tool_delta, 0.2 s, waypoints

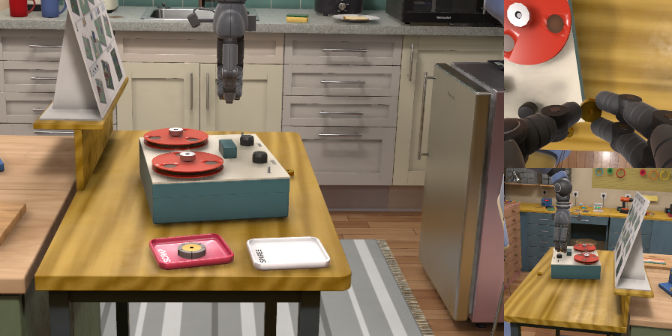R -38 343 1672, 0 100 1, -2 -1 100, 11, tips 0 -18 176, 15 17 178, -15 14 177. Base. Camera 512, 1 29 96, 100 -2 0

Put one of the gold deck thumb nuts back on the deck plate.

R479475501501500448489t500510496i500491497m500494498 B500500500
